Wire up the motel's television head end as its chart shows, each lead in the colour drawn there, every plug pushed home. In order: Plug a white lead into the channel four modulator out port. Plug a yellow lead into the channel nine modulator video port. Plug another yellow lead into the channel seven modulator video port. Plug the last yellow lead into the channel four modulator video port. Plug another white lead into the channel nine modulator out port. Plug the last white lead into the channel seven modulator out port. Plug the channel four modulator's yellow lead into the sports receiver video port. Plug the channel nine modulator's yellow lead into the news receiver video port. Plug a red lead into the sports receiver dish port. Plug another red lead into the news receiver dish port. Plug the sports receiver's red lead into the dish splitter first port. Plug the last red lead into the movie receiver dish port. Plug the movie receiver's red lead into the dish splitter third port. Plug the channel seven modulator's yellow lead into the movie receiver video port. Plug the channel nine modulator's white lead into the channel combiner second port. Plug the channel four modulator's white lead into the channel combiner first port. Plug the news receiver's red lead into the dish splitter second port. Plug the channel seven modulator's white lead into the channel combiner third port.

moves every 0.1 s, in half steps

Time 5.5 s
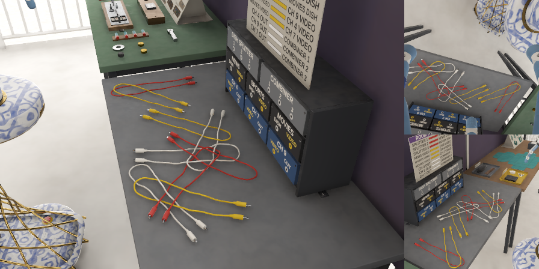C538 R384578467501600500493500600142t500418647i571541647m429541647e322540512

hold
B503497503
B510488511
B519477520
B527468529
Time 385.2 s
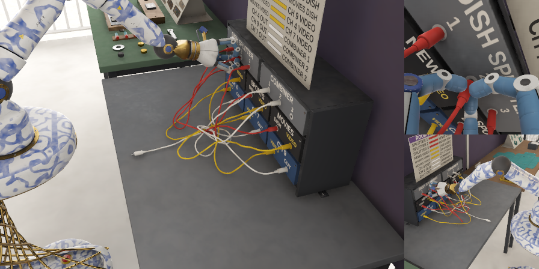C538 R529647547592528528538452421008t500485631i506503626m487506631e412578517

R506496498
R507496499
R510496499
R513498500
R513500500
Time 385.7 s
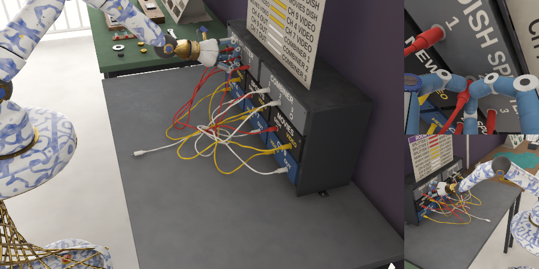C538 R530647547592528528538452421008t500485631i506502626m487505631e412578517

R513500500i497498500m511494493
hold
hold
R507500499t500505498i499499500m506497497
R503500497t500499500i499500500m501500500
R495502497i501500500m499500500
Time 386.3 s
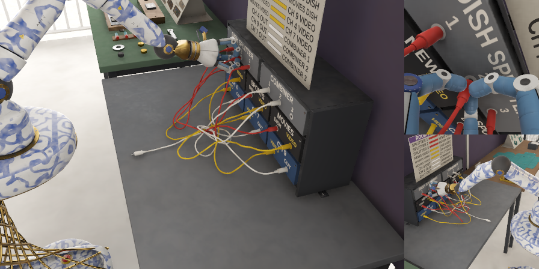C538 R530647547592527528538452421008t500484632i506502626m488506631e412578517

R486504493t500498500i501501500m498501500
R479506494t500498500i502501500
R479506494t500501500i499500499m500499500
R486506496t500502499
R490504498m501499500
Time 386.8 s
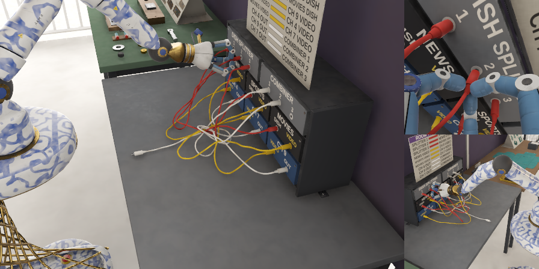C538 R525649546592527527538452421010t500484631i507503626m486506631e410576517

Rt500501500i501501501
Ri502501501
Rt500502501i504503506m502501501
Rt500504501i501501506m504500501
Rt500504501
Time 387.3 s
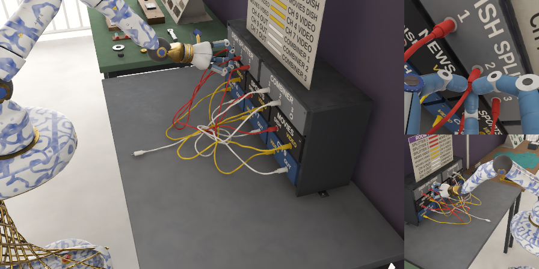C538 R525649546592527527538452421008t500486632i508504630m489506632e410576517

R500500500t500505501i498500503m504498501
Rt500499500i498499502m504498500
Ri497498502m504497500
Rt500505497i497498498m505497496
Rt500510495i493496494m509495492
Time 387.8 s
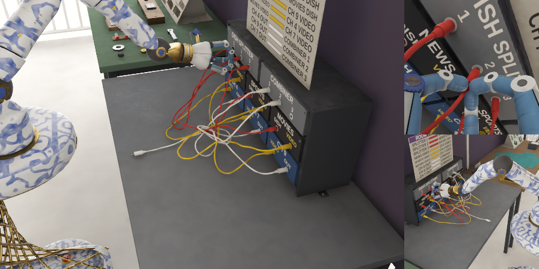C538 R524648546592527527538452421003t500487633i506503631m492505633e409576517

Rt500508496i495498496m507496494
R504498502t500507496i494497496m508495494
R507494502t500508496i493496495m509494493
R511494504t500508495m510494492
R517496504t500509495i492495494
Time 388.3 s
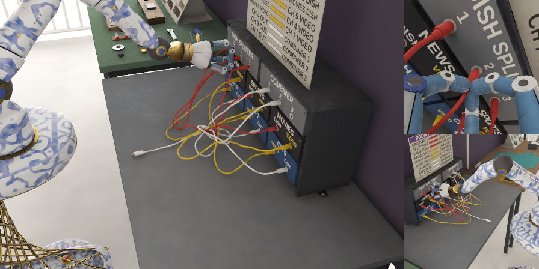C538 R524648546592528527538452421003t500489632i506504631m491505633e409575517

R519496505t500509494i492495493m511493491
R521496506
R524498506t500510494i490494492m513492490
R522500505
R522504505
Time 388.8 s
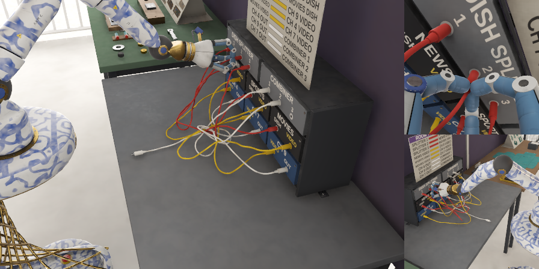C538 R526647546592528527538452421004t500489632i506504630m491506632e410576517

R519506505
R517506504
R514504501
R514502501
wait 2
Ri491494493m512493491
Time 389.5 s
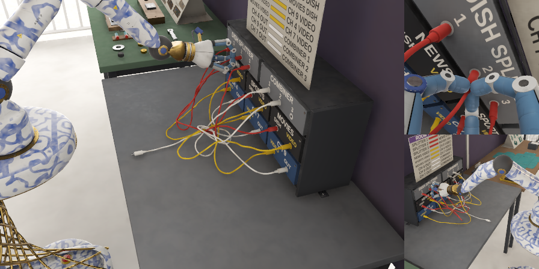C538 R526648546592528528538452421004t500489632i506504630m491506632e410576517

Rt500503498i499498498m505497496
Rt500496500i507503501m496502499
Rt500493501i510505503m493503501
Rt500492502i511506504m492504502
Rt500493503i512507506
Rt500498501i513508508m498501501
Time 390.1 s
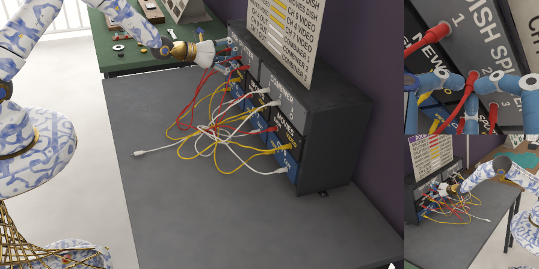C538 R527648546592527527538452421020t500481633i514508631m484509632e411577517

R503502500i505503502
R493496498t500498500i502501500m497502500
R482490494i500500499
R468480490i500500499
R459470488e462464492
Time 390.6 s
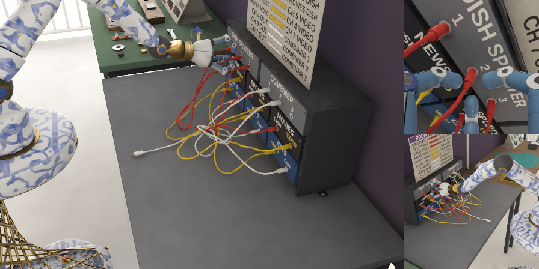C538 R524646545592527527538452421028t500478633i519511633m481511633e408573516

R453454487498500504500
R453440487496500514500
R456430485494502521500
R460430486494502524500
R467440491494500521500
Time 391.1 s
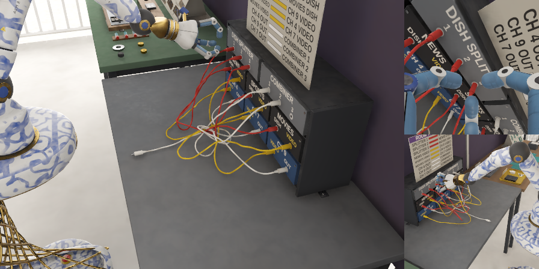C538 R511631542588540526544454423029t500478633i519511633m480511633e394558506

R475450492496500514500
R483464496498500510500
hold
R500496500
hold
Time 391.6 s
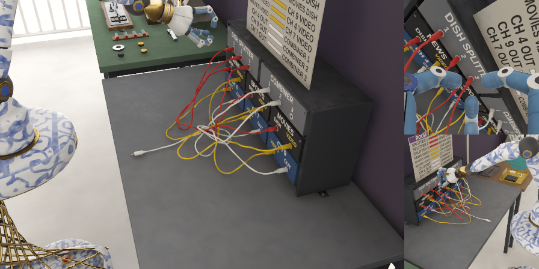C538 R507624541584547526548456424029t500478633i519511633m480511633e389553501

hold
hold
hold
R502500499503502500500
R507502499507506499500
R516506497517512499500
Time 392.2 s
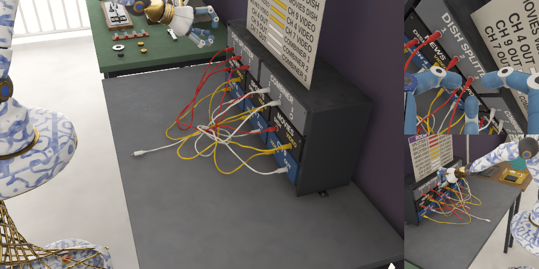C538 R508624541585546525545459421029t500478633i519511633m480511633e389554502

R526512494526520499500e522512508
R533516486533526499500e531514506
R539520475540534498500e538516505
R542530460547544500500e547520503
R544542440551552499500e553524498
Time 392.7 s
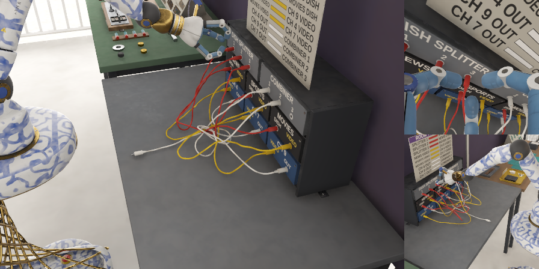C538 R519630533591539511515493401029t500478633i519511633m480511633e398558504

R539554418552562500500e559526493
R528572396555572504500e565528487
R511588379553582508500e567532480
R486606371549588511500e569534474
R455620368548596517500e571536464
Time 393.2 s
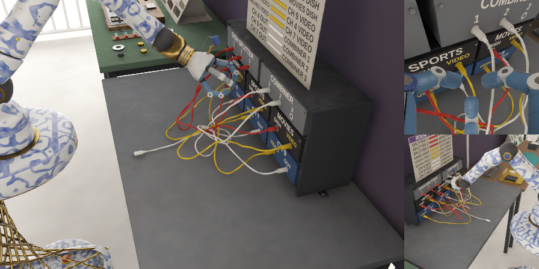C538 R521653501580549466445537425029t500478633i519511633m480511633e416566499

R424626378543600524500e569536455
R395628400540600532500e566538448
R374618430536596537500e559536443
R361600462533592543500e554534440
R360574492531586547500e547532437
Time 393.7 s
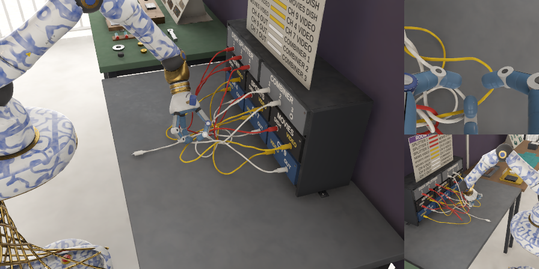C538 R488685481514582444403524511028t500478633i519511633m481510632e432575486

R366552518530578548500e541530437
R385528534528566547500e534528441
R405508543526554544500e528526446
R428494542522542536500e521522454
R449490535517532530500
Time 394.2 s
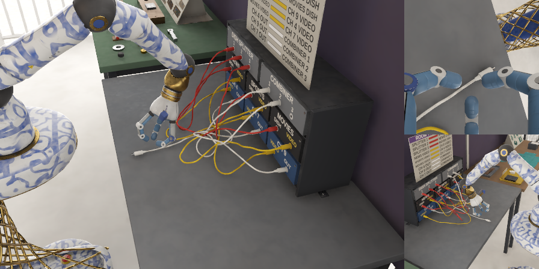C538 R460689491459586471421482559029t500478633i519511633m481511632e439581471

R466490525514522523500
R483494514507512512500
hold
hold
hold
hold
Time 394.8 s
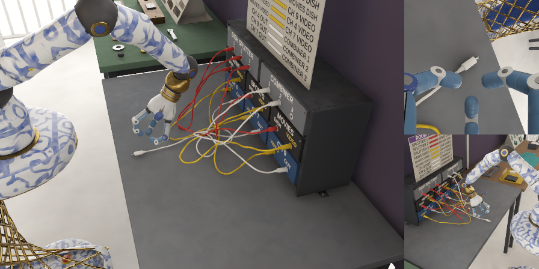C538 R456688494450584479428473564029t500478633i519511633m481511632e441582468

R489512493501502502500e506508482
R480524488501506502500e509514467
R476532484500508500500e510518463
R477536485500510500500e510520463
R480536488e513526466
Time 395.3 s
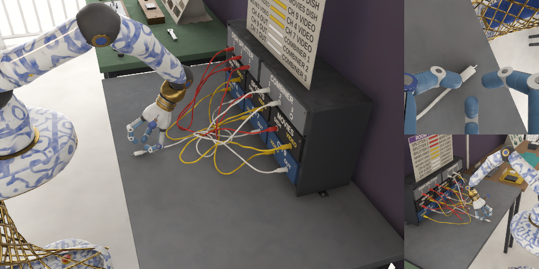C538 R451694491448584482432473568029t500478633i519511633m481511632e443586461

R485534492500504500500e513528471
R493526495
R497518497
R498510501
hold
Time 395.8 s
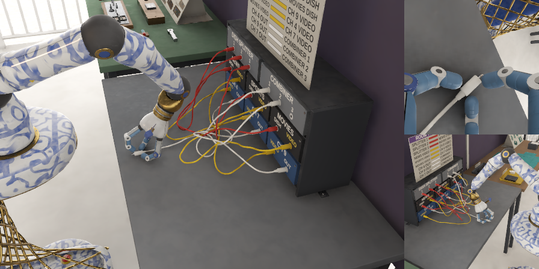C538 R450700490448584482433473569028t500478633i519511633m481511632e445591457

Rt500506500i496498500m504498500
R498506501
Ri496498500m504497500
Rt500504500i496497500m504497500
Rt500503500i496497500m504497500
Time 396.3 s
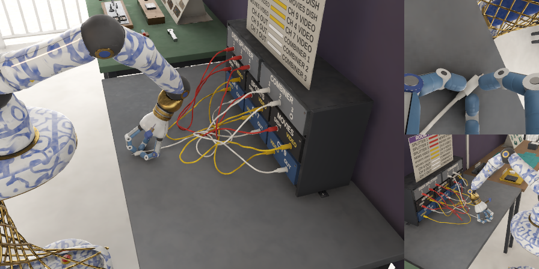C538 R450700490449584482433473569018t500484632i515509633m485509632e445591457

Rt500503500i496497500m504497500
Rt500499500i498499500m500499500
Rt500501499i496498498m502498498
Rt500502498i495498497m504497497
hold
Ri496498498m503498498
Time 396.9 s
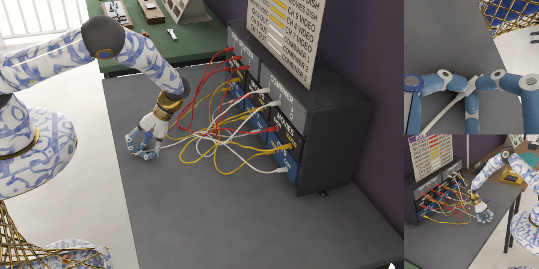C538 R449700490448584483433473569012t500486632i511507631m488508632e445591457

hold
R499504498t500503498m504497497
Rt500504498i498498499m505496496
hold
hold
R502496499t500505497i497498500m506495495
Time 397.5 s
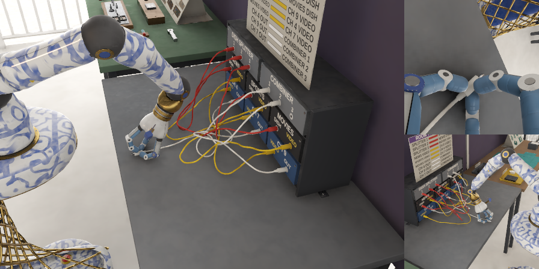C538 R449700490448584483433473569011t500486632i510505630m488508632e445591457

R502482499i497498499m507494494
R505464496503494497500i498499500m506494495
R508452494505486493500t500504497i500500501m505494496
R508460494504486492500
R505480496
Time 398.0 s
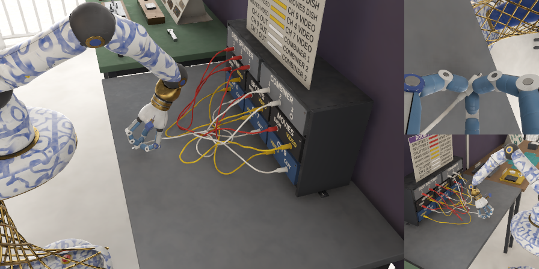C538 R451692488454587481426474562010t500486632i509505630m488508632e441583456

Rm505494495
hold
hold
R508474494504482492500t500505497m505493495
R520448486507462481500
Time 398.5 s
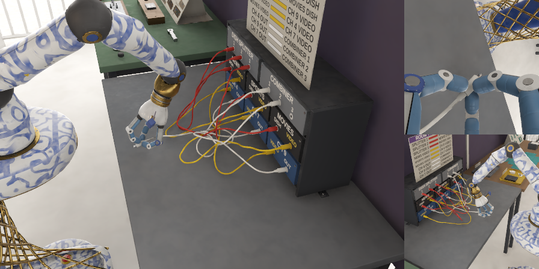C538 R453688487459589478420477555010t500486632i509505631m488507632e440581456

R523438481508454478500t500505496m505493494
R526438481506450479500
R529438478503446479500
R530440477502444480500
R532446479497446484500
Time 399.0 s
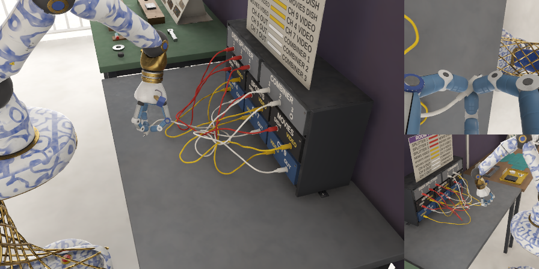C538 R461671481491595470401493508010t500486632i509505631m488507632e425564453

R535448476491448486500e462468495
R536450475485448489500
R538454474481450490500t500506496m507493494
R541456474475454489500t500507495i499499500m508492493
R542460473471458490500t500506495i501500501m507492493
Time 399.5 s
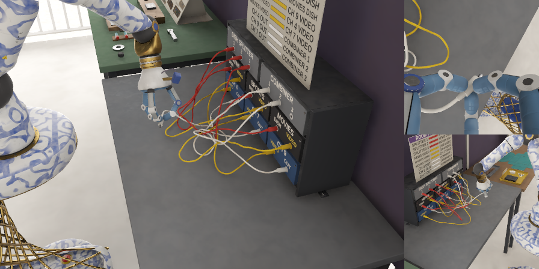C538 R472658474518588456407500463010t500486632i509505631m487507632e416556454

R542464473467460491500t500507495i500500501m508492493
R542468473463462490500t500508494i499499500m509491492
R542470473461464488500i498499500m509491491
R542472473463464487500
R542478473464466485500
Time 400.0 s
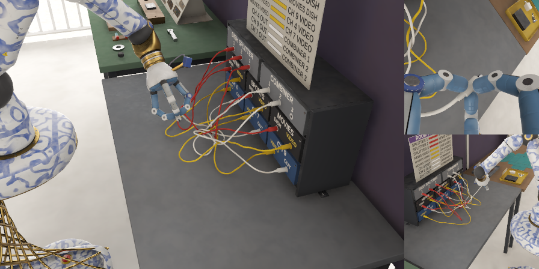C538 R485649466544567440425490435010t500486632i509505631m487507632e415555458

R541480471463466484500
R542480473466466484500e507504499
R542482473470464483500
R545486473474462485500
R546488474478460487500
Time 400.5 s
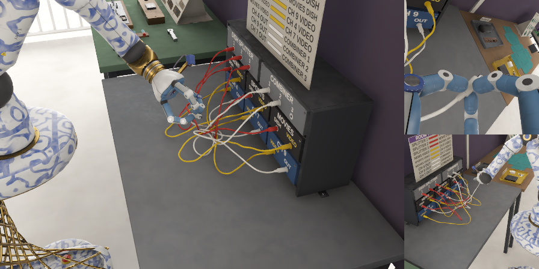C538 R498643459571542444448478418010t500486632i509505631m487506632e416556458

R549488475483460488500i500499500
R553490476485456492500
R556492479489454496500
R557494484493452501500
R561494488495450507500i500499501m510491490
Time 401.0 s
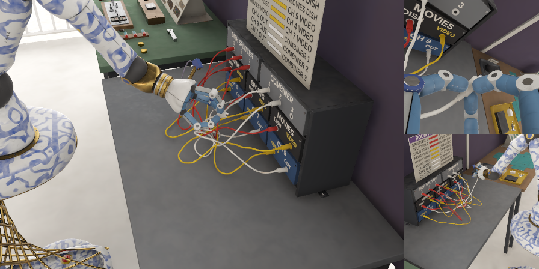C538 R514640455590534473484468406010t500486631i509505631m487506632e414555450

R566496492495448512500
R574502495493448516500e501518439
R579508501491448520500
R580514506489450525500
R579520510489454525500
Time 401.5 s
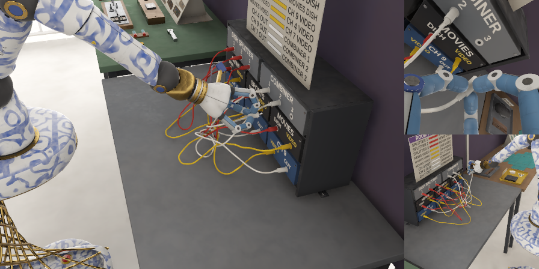C538 R534642457586549511533461414010t500487631i510505632m487506632e417561437

R571522511488462520500
R563522510490470516500
R550518513493480511500
R537514510498490504500
R519508505
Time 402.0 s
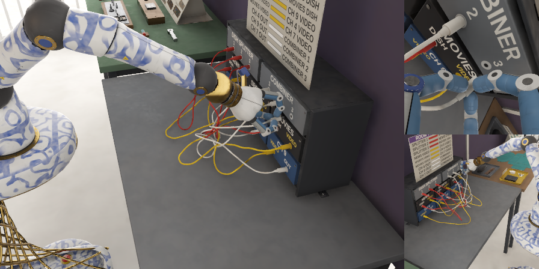C538 R548647461577559523553460425010t500486631i510505632m487506632e428574432

R506502501500500500500t500505497i500501500m507494494
hold
hold
R509498505m508494493
R517494512
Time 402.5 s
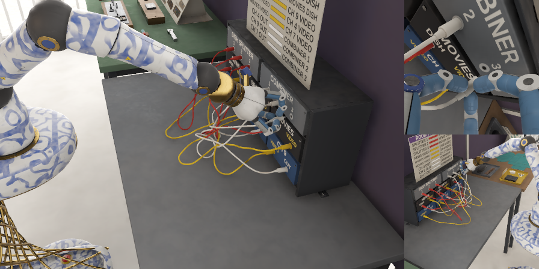C538 R549647461577559523553460425011t500486632i510505631m487506632e429574433

R517498512
R514500507
R510502502
R507504499
R506504498
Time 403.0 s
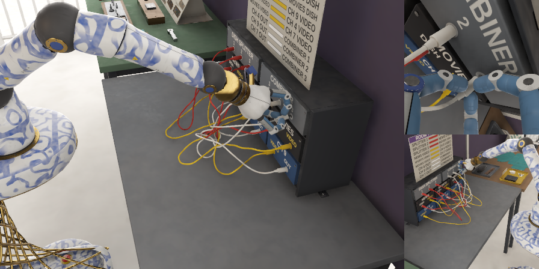C538 R552647462577559523553460425011t500486632i510505631m487506632e432576435

R505504496
R505504496i495498496m508495494
R507504496i496498497m508494493
R509504498t500507496i495498497m509493493
R509504498500500497500t500508495i495498498m510493492
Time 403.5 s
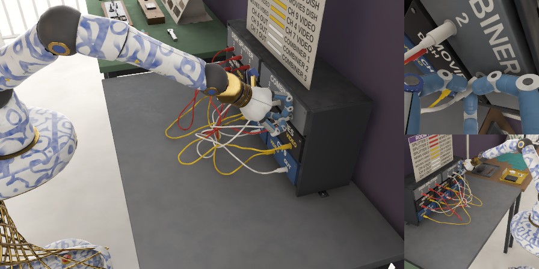C538 R553648462577559523553460425010t500486632i509504629m487506631e433578435

R506502498504500486500i496498499
R503498497506500476500i497499499
R500494497508500470500i498499500
R502492499510500468500
R502490499510500468500
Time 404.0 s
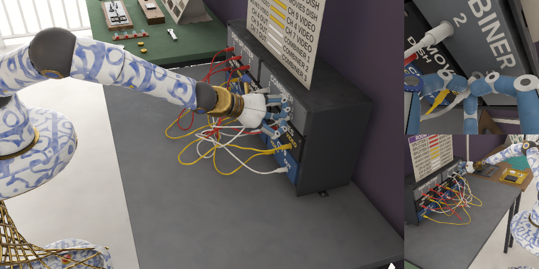C538 R554647462589538526543454422008t500486632i506503628m487506631e431584424

R502488499508500470500
R503490500506500482500t499508494i501500501
R506492501504500492500i499500499
R507494502
R507496502
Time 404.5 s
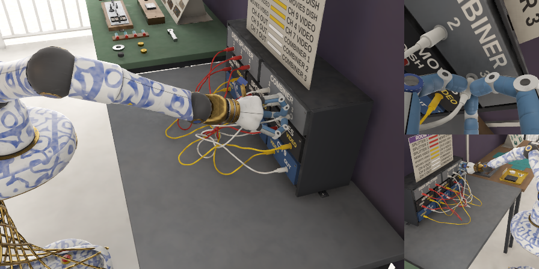C538 R554646462592528527538452421008t500486631i506503628m487507631e431591417

R508496501
R508498501
R508500501
Ri499499499m509494493
hold
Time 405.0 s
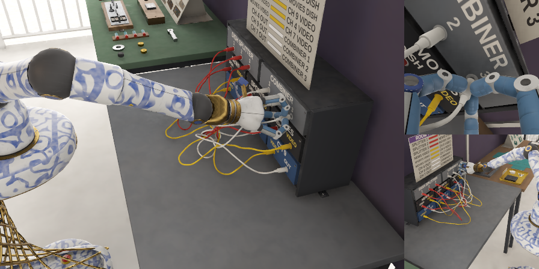C538 R554646462592527527538452421008t500486631i506503628m488507631e431592417

hold
Rt500504498i499499500m505497497
R502498499t500500501i499500500m500499500
R496500498t500499500i501500500m499500500
R489504496t500498500i502501500m498501500
R485506494t500498499i503502500m498501500
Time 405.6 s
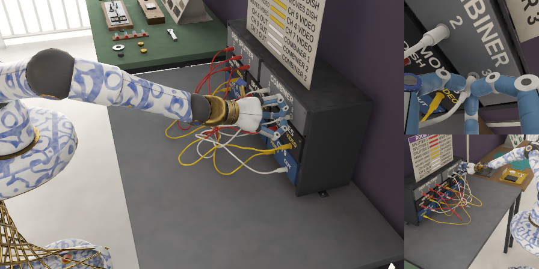C538 R553647462592527527537452421011t500483632i507504628m486507631e430592416

R485506494t500501499i501500500m501500500
R489504496m502499500
R493504498i500500501m502499500
Ri503502502
Rt500501501m500500501
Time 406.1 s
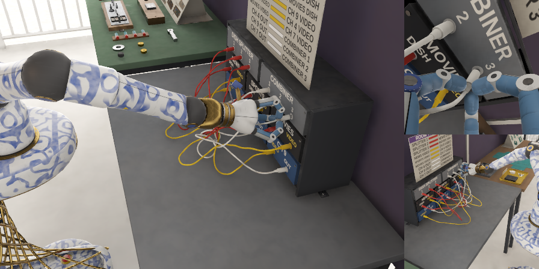C538 R551648461592527527537452421011t500484631i509505629m488507631e429591414

Rt500499501i501502504m500500502
Rt500499501i499500503m503499501
Rm503498501
Ri497498501m504498500
Ri496498500m504498500
Ri501500500m504498500
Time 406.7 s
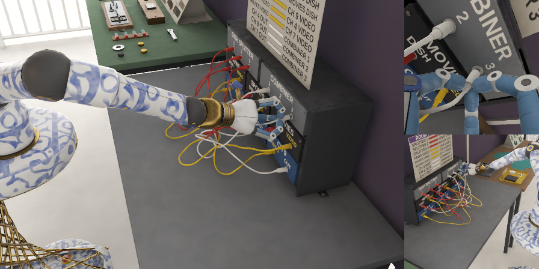C538 R551648461592527527537452421009t500483633i508505633m491505633e429591414

R500500500t500501500i499500500m501500500
Rt500505498i494497496m505497496
Rt500508496i490495493m508495493
Rt500508496i489494493m510494492
hold
R503496500
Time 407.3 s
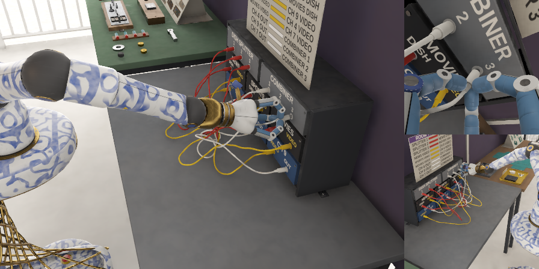C538 R551647461592527527537452421008t500485633i508505633m491505633e429591414

R506494501t500508495i489494492
R510494502i489493491m511494491
R514496504t500510495i488492490m513493490
R517498504t500510494i487492489m514492488
R519498505t500511494i486491488m515492488
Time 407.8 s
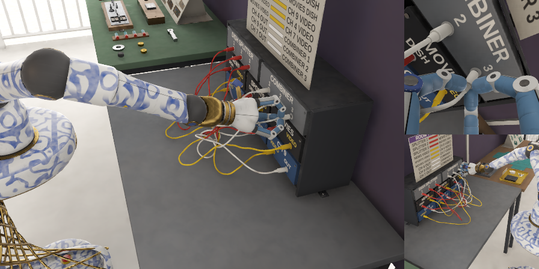C538 R551647461592528527538452421007t500485632i507505633m491504633e429591415

R522498505
R525500505
R524504504
R517508504
R514506504
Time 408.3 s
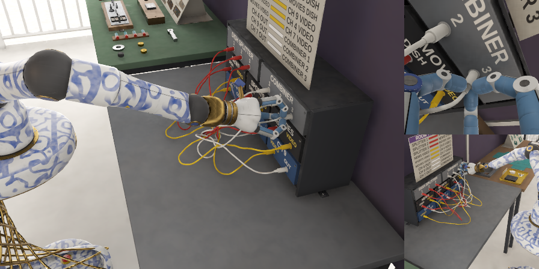C538 R552646461592527527538452421008t500485631i507506632m490504633e430592415

R510504502
hold
hold
R514502504
R517500502
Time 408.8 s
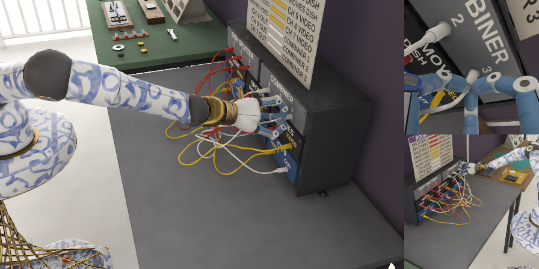C538 R552647461592527527538452421007t500485631i507506632m490505634e430592415

R518500503
R521500503
R518502503
R514502504
hold
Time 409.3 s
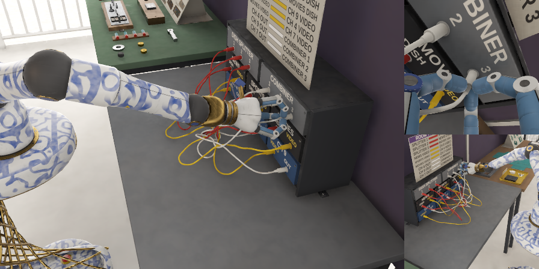C538 R552646461592527527538452421007t500485631i507506632m490505634e430592415

hold
Rt500508497i490493492m512494491
Rt500503499i496497497m504498497
Rt500499500i501500500m499500500
Rt500498500i501501500m499501500
R513502503t500498501i502501501m498501501
R510502502t500497502i502502500m497501501
Rt500495501i504502500m496502500
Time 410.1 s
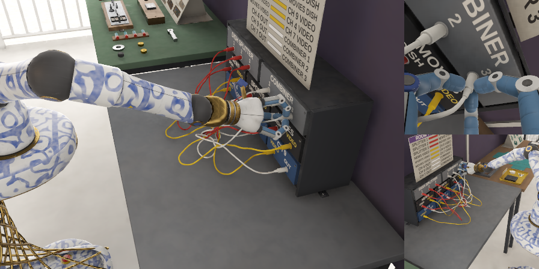C538 R554647461592527527538452421013t500482631i509507632m488506634e431592416

Rt500496501m496502500
Ri504502500
Rt500500501i505502500m497502500
R497498500t500500501i505502500m497503499
R487494497t500499501i506502500m496503499
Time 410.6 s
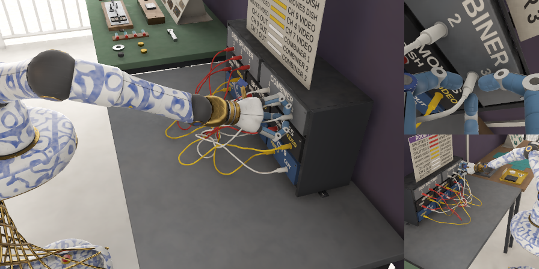C538 R554646461592527527537452421023t500479632i515510632m483509633e431592416

R476486494
R464474488
R457464486
R448452491498498507500
R439442496494498518500
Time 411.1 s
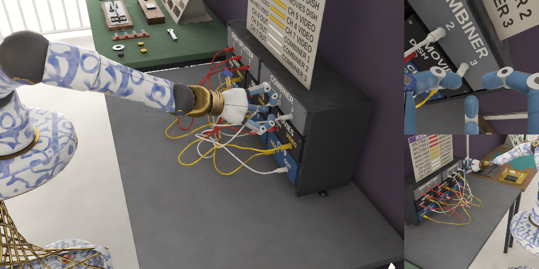C538 R542638459591531527540452421028t500478632i519511632m481511633e421581413

R426438505492500530500
R415440514490500537500
R413446518489500540500
R419452518489500540500
R429460518491500533500
